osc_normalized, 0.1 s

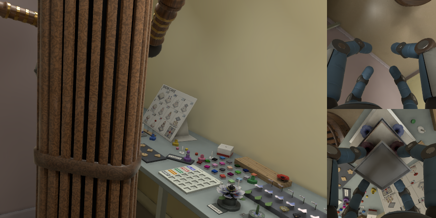R 727 128 254, 0 0 -100, 70 -72 0, 91, tips 0 -55 179, 56 0 178, 0 56 179, -55 0 179. L 372 414 345, 0 0 -100, -71 -71 0, 60, tips 0 40 179, 40 0 179, 0 -40 179, -39 0 179. Base. Camera -1219 -431 709, 95 15 -25, 18 -98 10

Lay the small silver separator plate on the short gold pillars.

[0.000, 0.000, 0.000, 0.000, 0.000, 0.000, 0.01, 0.000, 0.000, 0.000, 0.000, 0.000, 0.000, 0.000, 0.000, 0.000, 0.000, 0.000, 0.000, 0.000, 0.000, 0.000, 0.000, 0.000, 0.000, 0.38, 0.000, 0.000, 0.000, 0.000, 0.000, 0.000, 0.000, 0.000, 0.000, 0.000, 0.000, 0.000, 0.000, 0.000, 0.000]
